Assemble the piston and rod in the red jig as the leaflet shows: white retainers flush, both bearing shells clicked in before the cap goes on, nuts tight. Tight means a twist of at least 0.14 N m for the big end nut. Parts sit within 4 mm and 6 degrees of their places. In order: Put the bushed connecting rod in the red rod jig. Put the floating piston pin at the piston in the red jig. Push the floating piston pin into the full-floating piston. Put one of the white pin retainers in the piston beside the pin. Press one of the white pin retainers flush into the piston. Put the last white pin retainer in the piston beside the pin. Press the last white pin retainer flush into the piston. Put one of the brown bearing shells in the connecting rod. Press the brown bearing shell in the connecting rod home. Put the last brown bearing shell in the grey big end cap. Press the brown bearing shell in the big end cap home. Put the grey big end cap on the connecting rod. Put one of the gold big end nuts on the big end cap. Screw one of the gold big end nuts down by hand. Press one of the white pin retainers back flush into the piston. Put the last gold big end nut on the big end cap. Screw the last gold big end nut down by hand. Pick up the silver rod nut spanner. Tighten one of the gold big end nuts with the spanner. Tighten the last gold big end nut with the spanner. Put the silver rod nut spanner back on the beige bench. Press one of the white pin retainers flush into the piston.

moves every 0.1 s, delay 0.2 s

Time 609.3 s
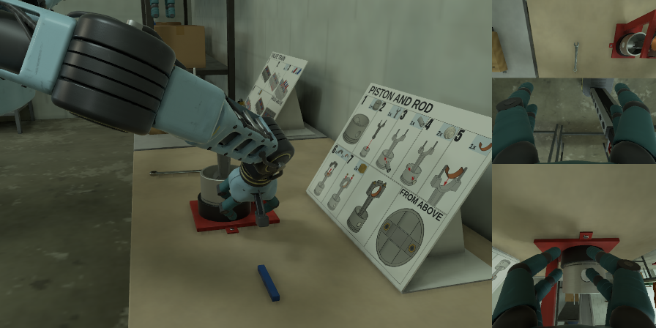C519 R500588445484575565403500476036t519474631i519526631m481526631r481474631e471513352 L448498533500600500523500403111t519566631i519434631m481434631r481566631e382476554

R499500505
R499500506
R499500506
R498499506501500499500
R498499506
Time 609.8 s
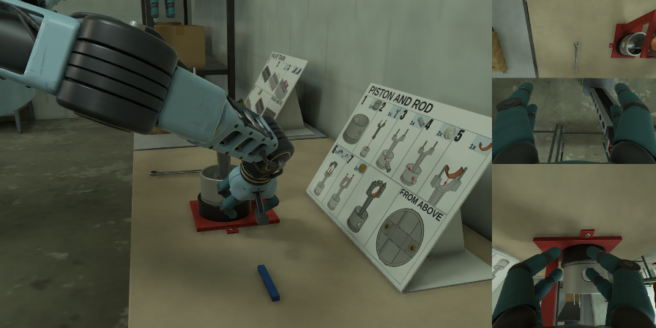C519 R500588447484575565403499476036t519474631i519526631m481526631r481474631e471513353 L448498533500600500523500403111t519566631i519434631m481434631r481566631e382476554

R498499505
hold
hold
hold
hold
